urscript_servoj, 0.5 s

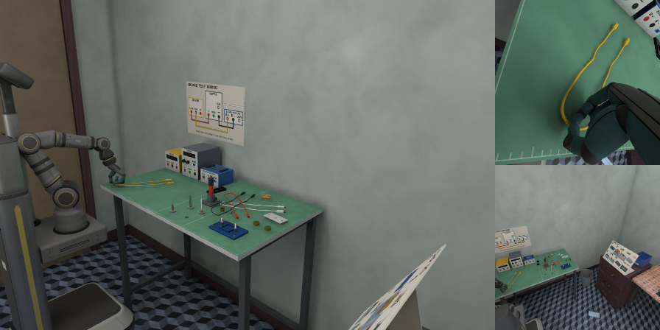R joints 27 -35 32 137 1 60 37, 299 26 7, -28 10 -95, 75 -59 -29, 0, tips 15 32 91, 16 43 92, 5 38 52. Torso joints 318. Base. Camera -496 -1553 649, 71 63 -30, 67 -74 2
servoj([0.4716, -0.6029, 0.5633, 2.3874, 0.0255, 1.0554, 0.6541])
rq_move(255)
set_thumb([0.015, 0.032, 0.091])
set_index([0.016, 0.043, 0.092])
set_middle([0.005, 0.038, 0.052])
set_torso([0.318])
set_base([0.000, 0.000, 0.0000])

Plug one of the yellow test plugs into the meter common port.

servoj([0.4722, -0.5927, 0.5724, 2.4038, 0.0240, 1.0388, 0.6623])
rq_move(254)
set_thumb([0.015, 0.038, 0.088])
set_index([0.017, 0.037, 0.088])
